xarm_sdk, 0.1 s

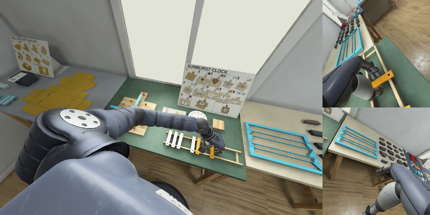R 351 -481 242, 0 0 -100, 100 0 0, 96, tips 15 -12 123, 21 106 124, 4 106 125, -13 107 122, -28 104 102. L 473 -29 23, 2 -5 -100, -39 92 -5, 24, tips 15 -27 125, 24 -66 126, 7 -66 125, -10 -41 66, -21 -39 60. Base. Head 39 52. Camera 109 48 703, 48 39 -78, 63 -78 0
right.set_servo_cartesian([351.1, -480.9, 241.8, 180.0, 0.0, 90.0])
right.set_gripper_position(850)
right.move_thumb(15.0, -12.1, 123.0)
right.move_index(21.1, 105.7, 124.2)
right.move_middle(4.0, 106.4, 125.3)
right.move_ring(-12.5, 106.8, 121.6)
right.move_little(-28.2, 104.4, 102.2)
left.set_servo_cartesian([473.4, -28.9, 22.9, -177.0, 0.0, -157.1])
left.set_gripper_position(212)
left.move_thumb(15.0, -27.1, 124.7)
left.move_index(23.6, -65.9, 125.8)
left.move_middle(6.6, -66.2, 125.3)
left.move_ring(-9.8, -40.7, 66.1)
left.move_little(-21.0, -38.6, 59.6)
base.move(0.0, 0.0, 0.0)
head.move(39.1, 51.5)

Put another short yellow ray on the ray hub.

right.set_servo_cartesian([351.1, -480.8, 241.8, 180.0, 0.0, 90.0])
right.move_thumb(14.9, -12.0, 123.1)
right.move_index(21.1, 105.6, 124.2)
right.move_middle(3.9, 106.3, 125.3)
right.move_ring(-12.6, 106.7, 121.6)
right.move_little(-28.2, 104.3, 102.2)
left.set_servo_cartesian([473.6, -28.7, 23.0, -177.0, 0.0, -157.1])
left.set_gripper_position(162)
left.move_thumb(15.0, -32.1, 124.7)
left.move_index(23.6, -59.9, 125.8)
left.move_middle(6.6, -62.2, 125.3)
left.move_ring(-9.8, -40.8, 66.2)
left.move_little(-20.8, -38.6, 59.6)
